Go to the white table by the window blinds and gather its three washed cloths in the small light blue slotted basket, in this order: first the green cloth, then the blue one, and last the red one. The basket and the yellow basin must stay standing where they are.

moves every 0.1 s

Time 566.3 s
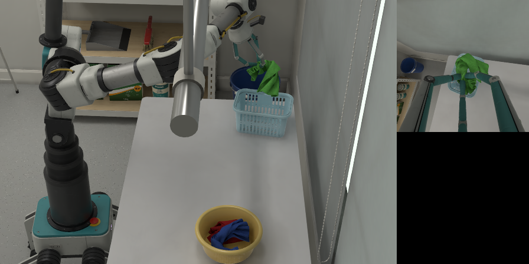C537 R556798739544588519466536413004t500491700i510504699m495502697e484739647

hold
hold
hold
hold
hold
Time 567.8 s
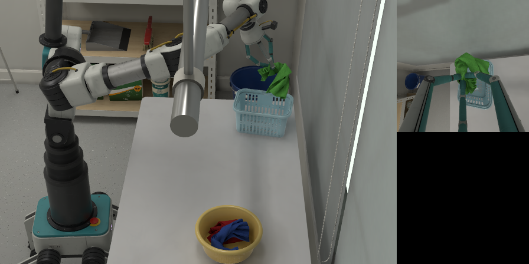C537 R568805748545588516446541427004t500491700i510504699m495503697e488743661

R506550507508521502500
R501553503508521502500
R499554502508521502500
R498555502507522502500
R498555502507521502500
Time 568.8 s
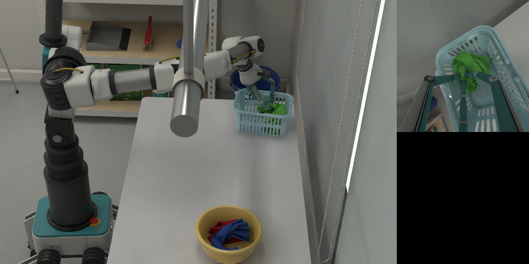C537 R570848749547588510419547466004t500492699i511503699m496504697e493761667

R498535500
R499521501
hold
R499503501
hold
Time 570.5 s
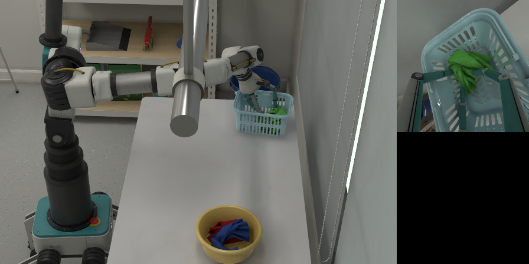C537 R570858749547588510419547466048t500469699i526515699m474515699e494766668

R499498501t500509498i489494497m511494497
R498496501t500499500i500500499m501500500
R498491501t500490502i512507503m489507503
R498482501t500489502i514508503m486508503
R499468501t500493501
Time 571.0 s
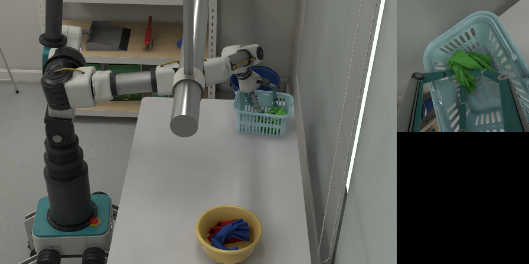C537 R570856749547588510419547466049t500468699i526515699m474515699e494765668

R499452501500500501500
R499439498499500501500t500504500i496498500m504497500
R497433492497499502500i496498500m504497500
R494439479496499502500t500504500i496498500m504498500
R489454462496499503500t500503499i497498499m504498499e491473466
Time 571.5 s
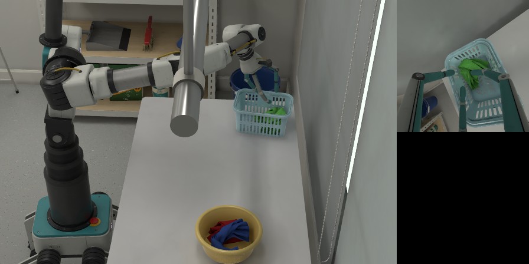C537 R569834747546589508418545464047t500470699i526515699m474515699e492754665

R484471446496499503500t500510498i487492497m513493497
R482484436496499503500t500501500i498499500m502499500
R480492433496498503500t500507499i491494498m509495498
R480497432496498503500t500496502i507504502m494504502
R480499432496498503500t500497501m495503501
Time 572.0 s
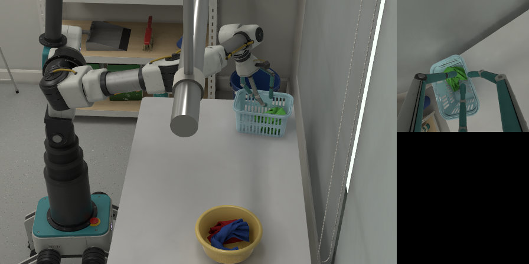C537 R563827725543590505418541461029t500477698i517510698m483510698e486748643

R480500431495499503500e479497444
R480499431495499503500e477498446
R480500432495499503500e475500448
R480499432496499503500e472504448
R480500432496498503500e470505449
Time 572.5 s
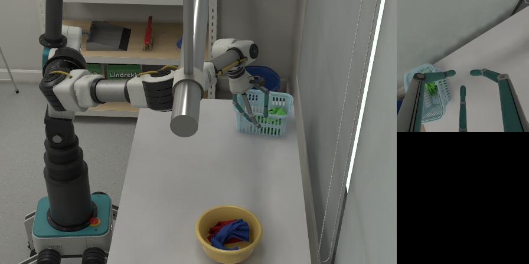C537 R553828695539592500417536457043t500472699i524514699m476514699e476747621

R479499432496498503500
R480500432495498503500
R480500432495499503500
R480500432495499503500
R480499432496499503500
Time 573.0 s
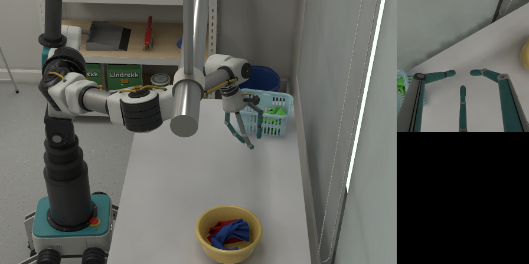C537 R545828667536593496417530453043t500472699i524514699m476514699e461750602

R480499432496499503500e460511462
R480500431496499503500
R480499432495498503500
R480499432495498503500
R480499432495499503500
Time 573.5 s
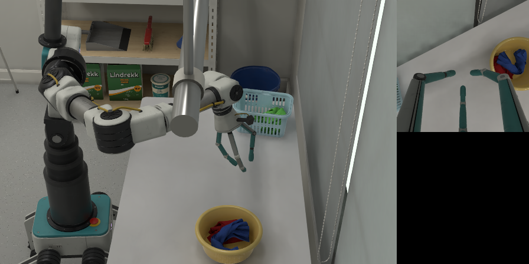C537 R536828639532594492417524450043t500472699i524514699m476514699e444755588

R480501432496499503500
R480501432496499503500
R481505432496499503500
R482510434495499503500
R486517444
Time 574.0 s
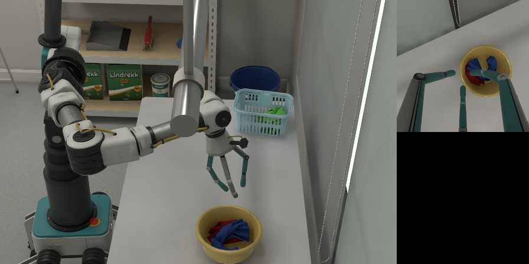C537 R528830611529595488417518447043t500472699i524514699m476514699e428764579

R491523460496499502500
R496521476
R498514489
hold
hold
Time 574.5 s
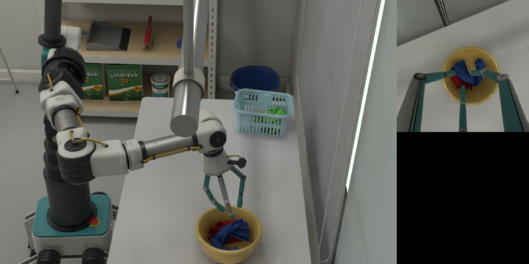C537 R525837600527595485417515446043t500472699i524514699m476514699e423768577

hold
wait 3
R499498502
Re502496501
R500498502
hold
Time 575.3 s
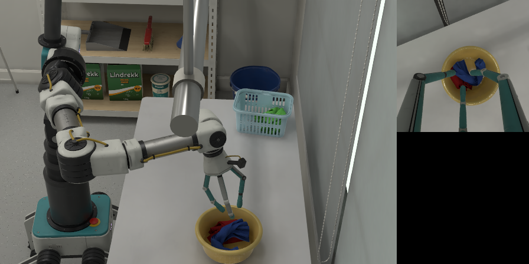C537 R525837600527595485417515446043t500472699i524514699m476514699e423767577

hold
hold
R500507501499498500500
R501517501499495500500
R502530500499494500500
R503538499499493500500
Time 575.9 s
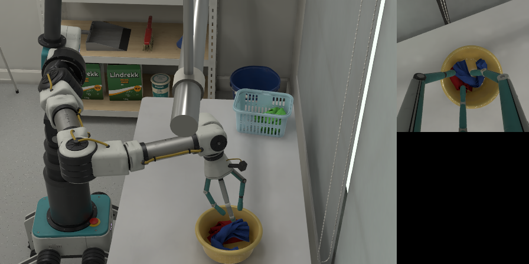C537 R526841600527595485419514444043t500472699i524514699m476514699e424768577

R503538499
R503533499499497500500t500503500i498499500m502499500e508503502
R503526499t500505500i496498500m504498500e507500502
R502521500
R501513500t500505500i496498500m504498500
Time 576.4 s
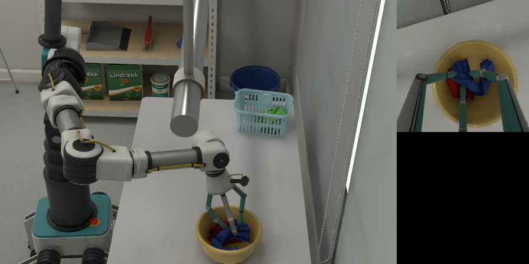C537 R528855599527595485422513439037t500476699i522513699m478513699e426769578

Rt500505500i496498500m503498500
Rt500505500i496498500m503498500
Rt500505500i496497500m503498500
R499499501t500505500i496497500m503498500
Rt500505500i496497500m503498500
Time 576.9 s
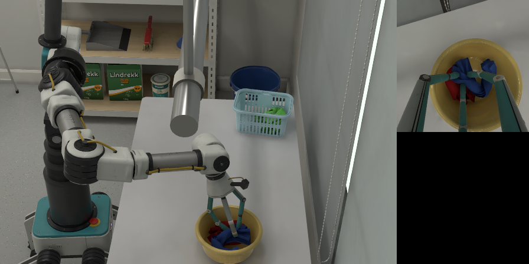C537 R528857599528595485422513439023t500484699i516509699m483510699e426769578

Rt500505500i496498500m504498500
Rt500505500i496498500m504498500
Rt500505500i495498500m504498500
Rt500505500i495497500m504497500
Rt500505500i495497500m504497500
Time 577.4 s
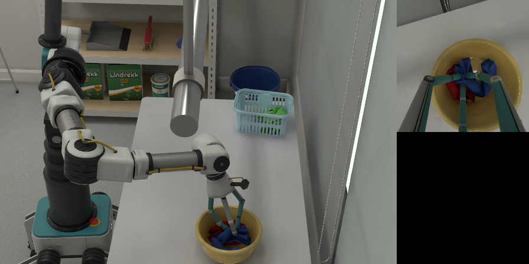C537 R528858599528595485422513439011t500491700i511506700m487508700e427769578

Rt500506500i495497500m505497500
Rt500507499i494496499m506497499
R499495501t500508499i493496499m506496499
R499490501t500503499i496497499m507496499
R499481501t500504498i495496497m504497498
R499470501t500516493i481488491m517490492
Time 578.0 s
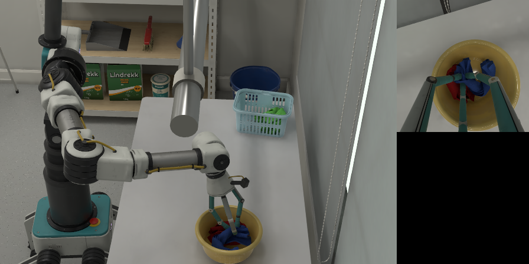C537 R528855599528595485422513439008t500492701i510506701m489507701e426769578

R499456501500500499500t500526488i469481483m530483484
R499443501500500498500t500533484i460476477m538478478
R498433502500500497500m537478479
R498428503499500496500i462477478
R499426507499500495500e495487501
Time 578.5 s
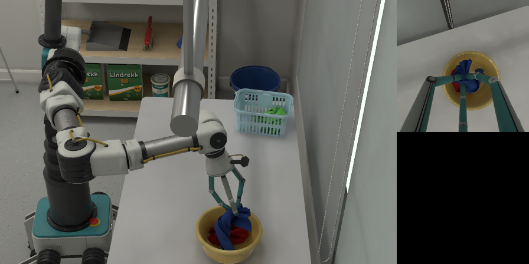C537 R528834599531594485422516439004t500495700i508505700m491506699e423767577

R501427513499500495500
R503430523499500495500
R505436533499500495500
R506445537499500495500
R505456536499500496500
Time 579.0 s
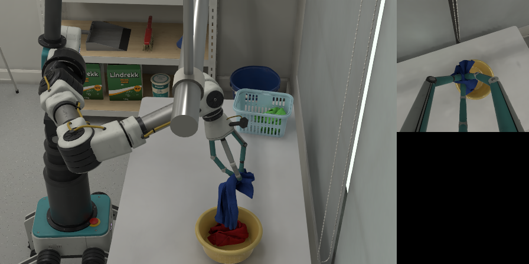C537 R531807608537591484424521439004t500495700i508505700m491506699e426759579

R504469528500500497500
R502482518
hold
hold
hold
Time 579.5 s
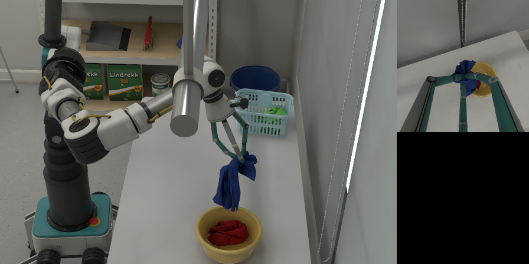C537 R532800615540590484424523439004t500495700i508505700m491506699e430755581

hold
hold
hold
hold
hold
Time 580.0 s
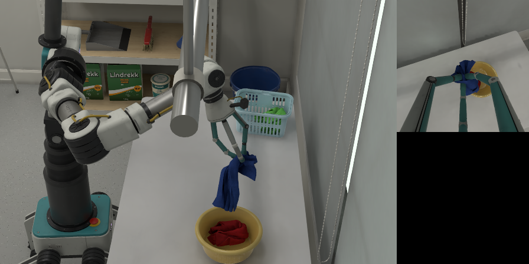C537 R532800615540590484424523439004t500495700i508505700m491506699e430755581

hold
hold
hold
hold
hold
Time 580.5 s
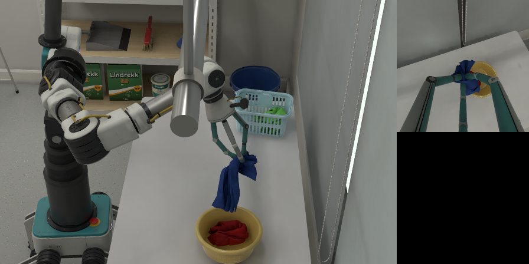C537 R532800615540590484424523439004t500495700i508505700m491506699e430755581

hold
hold
hold
hold
hold
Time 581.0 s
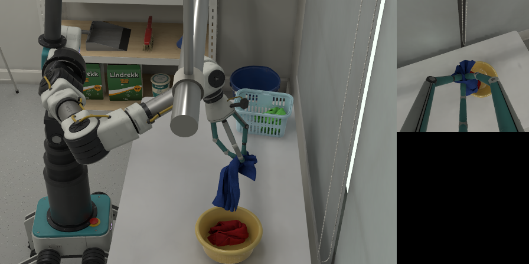C537 R532800615540590484424523439004t500495700i508505700m491506699e430755581

hold
hold
hold
hold
hold
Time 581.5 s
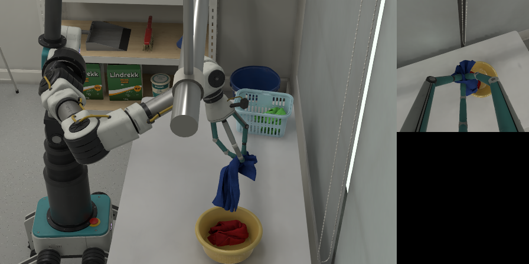C537 R532800615540590484424523439004t500495700i508505700m491506699e430755581

hold
R501496511
R504493522501501499500e511491507
R508490539502502499500e519483513
R511487551503502499500e526477519
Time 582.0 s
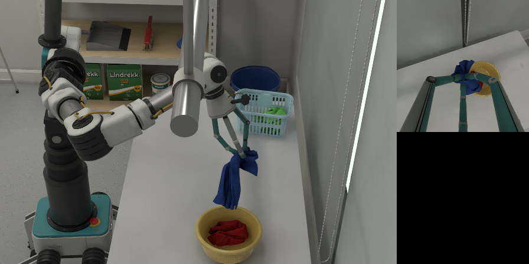C537 R534798620540590485424523440004t500495700i508505700m491506699e433752583

R513486560503503499500
R515484565504503499500
R515485568504503499500
R516486570504503499500
R516489570504503499500e536479537
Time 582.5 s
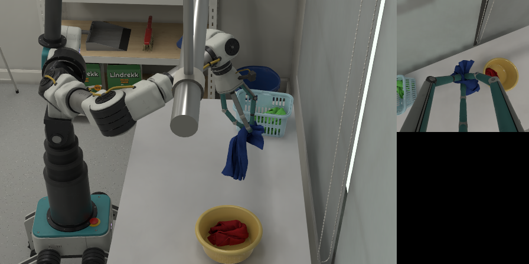C537 R541793645540591487422527444004t500495700i508505700m491506699e448742595

R515491571504503498500e534479539
R515494570505503498500
R515495570505503498500
R516497570505503499500
R516499570504503499500
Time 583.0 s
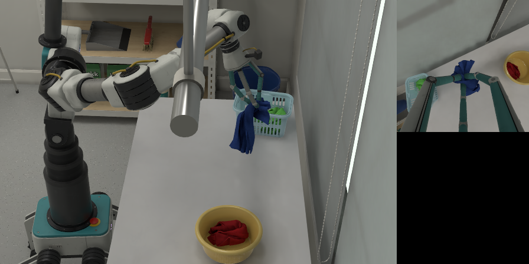C537 R548791672541591491420531449004t500495700i508505700m491506699e462734611

R516499571504503499500e530492549
R515499571504503498500e528493551
R515499571504503498500e526495552
R515499571505503498500e524497553
R515499571505503498500
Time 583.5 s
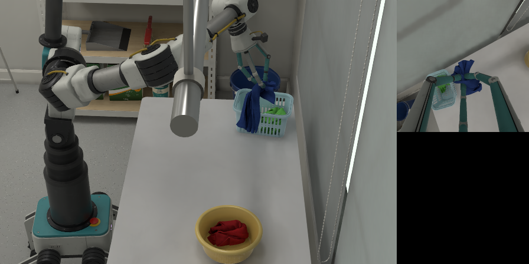C537 R556791700542591494418535455004t500495700i508505700m491507699e475731633

R515499570505503498500
R516499570504502498500
R516500570504503498500
R516502570504503498500
R515508568504503499500
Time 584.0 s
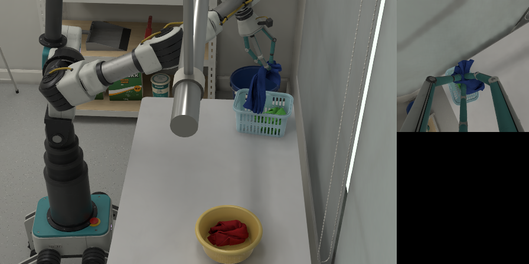C537 R564791728543590497417539460004t500495700i508505700m492507699e483732657

R513520560504502499500
R510533550
R506545532
R503552518
R500556507
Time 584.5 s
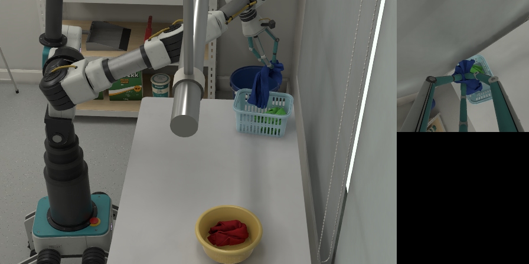C537 R569805747544590499416540463004t500495700i508505700m492507699e487740673

R499558502
R499559500e509525499
R499559500
R499559500
R498559501
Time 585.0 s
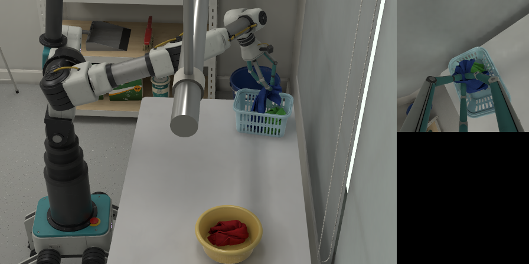C537 R569829747544590499416541463004t500495700i508505700m492507699e491750672

R498557501
R498555501
R498547501
R499537500
R499523500
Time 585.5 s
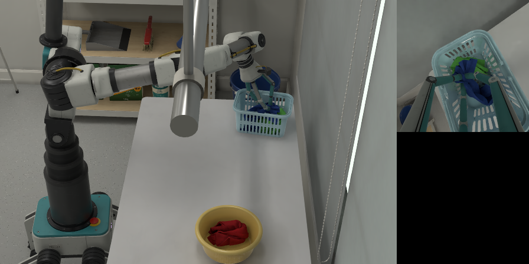C537 R569850747544590499416540463004t500495700i508505700m492507699e493760674

hold
hold
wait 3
Rt500531485m535478480
Rt500518491i474485487m523485488
Rt500494498i499500496m500498497
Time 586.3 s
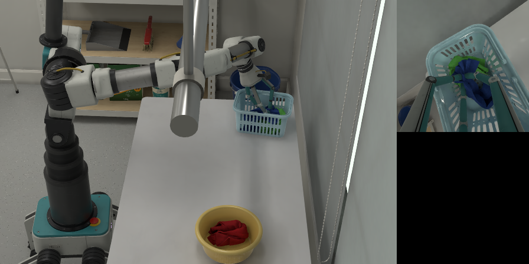C537 R569853747544590499416541463005t500494699i509504700m491506699e493762674

Rt500476500i517510499m483508500
Rt500474501i520513500m480511501
Rt500479501i520513501m480512501
Rt500494500i507504501m493504501
Rt500501500m500501500
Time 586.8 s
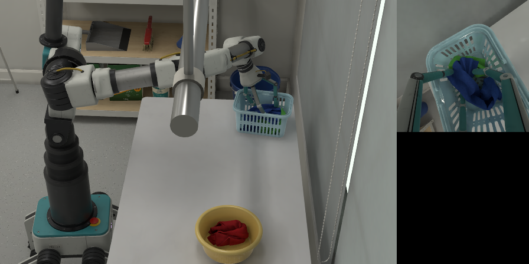C537 R569853747544590499416541463055t500467700i529517699m470517700e493762674

Ri498498500m503498500
Ri498499500m502499500
Rt500497500i502501500m498501500
R499498501
R499495501t500498500i502501500m498501500
R499487501t500497500i503502500m497502500
R499477501m498501500
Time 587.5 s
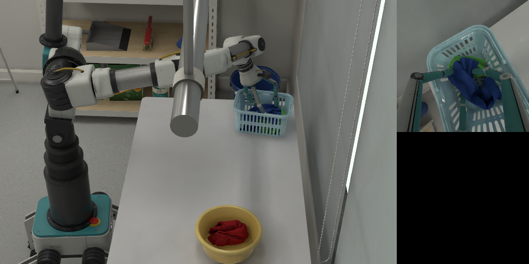C537 R569852747544590499416541463056t500465700i530517700m470517699e493761674

R499461501499499500500t500496500i504502500m496502500
R498448498498497501500t500504500i497498500m503498500
R495443486497495501500t500505499i494497499m506497499
R491447472496493502500t500515497i482490496m518490496
R487461455496493502500t500501500i499499500m501499500
